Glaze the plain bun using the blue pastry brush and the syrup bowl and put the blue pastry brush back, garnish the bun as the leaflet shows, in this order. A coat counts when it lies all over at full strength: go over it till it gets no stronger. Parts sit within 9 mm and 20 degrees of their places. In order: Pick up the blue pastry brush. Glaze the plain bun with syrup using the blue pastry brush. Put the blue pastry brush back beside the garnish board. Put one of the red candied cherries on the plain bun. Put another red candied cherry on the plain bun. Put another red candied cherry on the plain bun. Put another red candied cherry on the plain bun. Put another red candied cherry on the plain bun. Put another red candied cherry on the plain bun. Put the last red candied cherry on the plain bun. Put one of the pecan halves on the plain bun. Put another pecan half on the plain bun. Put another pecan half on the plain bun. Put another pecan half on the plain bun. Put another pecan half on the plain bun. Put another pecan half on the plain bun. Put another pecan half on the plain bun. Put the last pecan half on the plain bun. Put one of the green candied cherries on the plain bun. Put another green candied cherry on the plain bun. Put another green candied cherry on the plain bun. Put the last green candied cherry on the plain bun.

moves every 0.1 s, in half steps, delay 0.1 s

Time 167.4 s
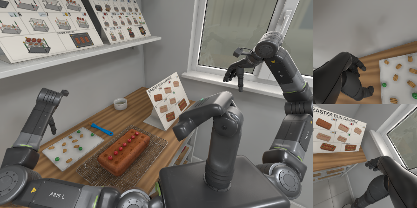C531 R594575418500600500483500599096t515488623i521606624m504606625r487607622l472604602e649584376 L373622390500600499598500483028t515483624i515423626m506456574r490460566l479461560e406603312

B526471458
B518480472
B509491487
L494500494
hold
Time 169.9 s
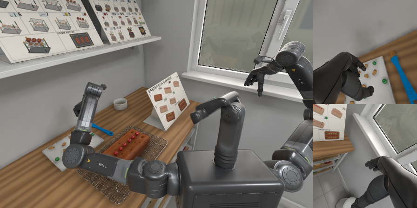C531 R620584424500600500496500600096t515488623i521606624m504606625r487607622l472604602e670593377 L398632425500600500595500470028t515483624i515423626m506456574r490460566l479461560e420628353

hold
Le497486492
Le496478487
Le496476484
hold
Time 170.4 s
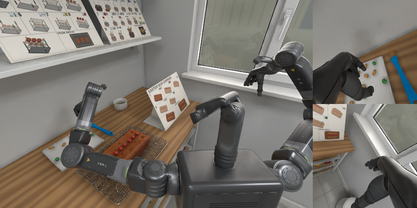C531 R620585424500600500496500600096t515488623i521606624m504606625r487607622l472604602e670593377 L398632426500600500595500470028t515483624i515423626m506456574r490460566l479461560e420626352

Le497482492
Le497480489
Le497482489
L503496497e497482489
Re500498497 Le499482490
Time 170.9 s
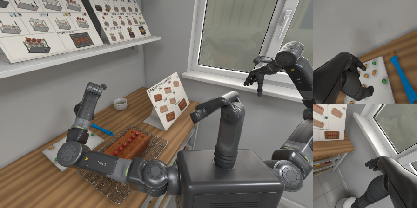C531 R620584424500600500496500600096t515488623i521606624m504606625r487607622l472604602e670593377 L398632426500600500595500470028t515483624i515423626m506456574r490460566l479461560e419621349

hold
hold
hold
hold
hold
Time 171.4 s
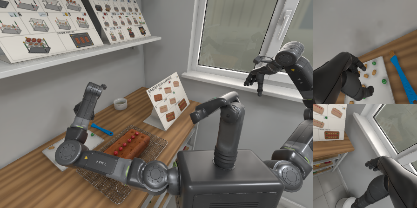C531 R620584424500600500497500600096t515488623i521606624m504606625r487607622l472604602e670592377 L398632426500600500595500470028t515483624i515423626m506456574r490460566l479461560e419619348

Lt500503501i500495501
Lt500513502i500485501
Lt500522500i500477499
Lt500524498i500478497
Lt500517497i500486497
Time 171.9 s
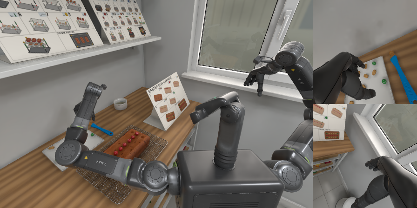C531 R620585424500600500496500600096t515488623i521606624m504606625r487607622l472604602e670592377 L398632426500600500595500470048t515495626i515408627m506456574r490460566l479461560e419619348

hold
hold
hold
hold
hold
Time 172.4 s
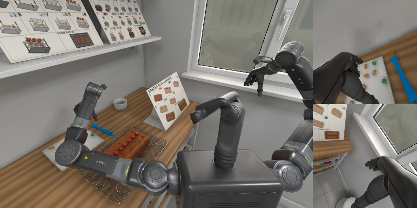C531 R620585424500600500496500600096t515488623i521606624m504606625r487607622l472604602e670592377 L398632426500600500595500470072t515512623i515395624m506456574r490460566l479461560e419619348

hold
hold
L490494496500492500500t500490502i500510502e503492503
L476494496500482500500t500484501i500516500e504490510
L462498493500472500500t500485499i500516497e507492516
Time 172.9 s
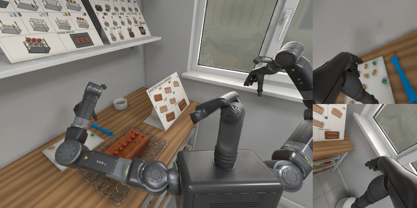C531 R620585424500600500496500600096t515488623i521606624m504606625r487607622l472604602e670592377 L397632426500600500596500472069t515510623i515397624m506456574r490460566l479461560e419619348

L452504492500464500500t500489494i500511491e507496518
L448506493501462501500t500490488i501511484e508492523
L448506493500462503500t501490485i501511487
L448504493500462503500t501490488i501510492
L449504492500462500500t501488493i501509498
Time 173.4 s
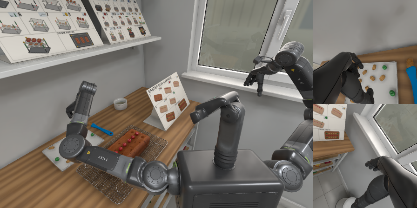C531 R620585424500600500496500600096t515488623i521606624m504606625r487607622l472604602e670592377 L384633424500600500600500502033t515488613i516422610m506456574r490460566l479461560e421616353

L448508493500462500500t500497498i500500499
L449512494500462503500t501495498i501503498m500500499r500500498l500500499
L450522493500462503500t500499500i500503500m500500501r499500500l499500500
L450534493500464503500t500498500r500500501l500500501
L456558493501468501500t500498500i500502501r500500501l500500501
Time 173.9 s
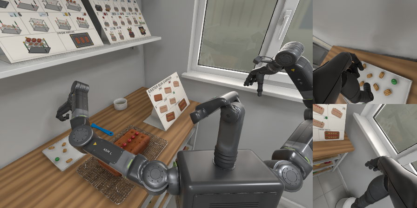C531 R620585424500600500496500600096t515488623i521606624m504606625r487607622l472604602e670592377 L370637423501600500593500536020t517478606i517430607m506456573r490460565l479461559e425614364

L466582494501474501500i500501499m501500500l501500500
L482598496t501496499i501504499m500500498r500499498l500500498
L494596497499496501500t500501500i500501500m501500500r500500499l500500499
L500574497t500499500i500502500m500500499e492528489
L503546500i499498501m500500501r500500501l500500501
